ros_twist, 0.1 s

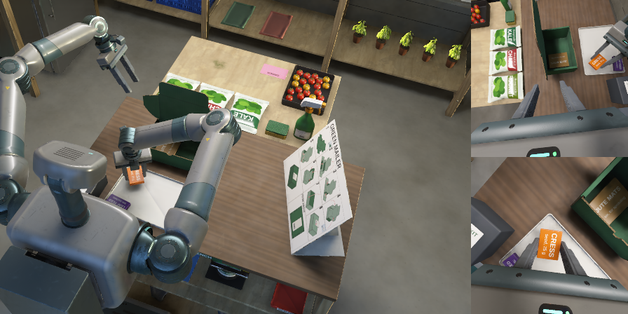R 504 105 46, 15 10 -98, 58 -82 0, 54. L 761 226 245, 0 -44 -90, -100 -2 1, 55. Base. Camera -430 -503 1529, 61 15 -78, 32 -95 7

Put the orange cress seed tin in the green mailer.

right_twist: {linear: {x: 0.171, y: -0.146, z: 0.136}, angular: {x: 0.00, y: -0.01, z: -0.63}}
right_gripper: {position: 0.052}
left_twist: {linear: {x: 0.000, y: 0.000, z: 0.000}, angular: {x: 0.00, y: 0.00, z: 0.00}}
left_gripper: {position: 0.055}
cmd_vel: {linear: {x: 0.000, y: 0.000}, angular: {z: 0.00}}
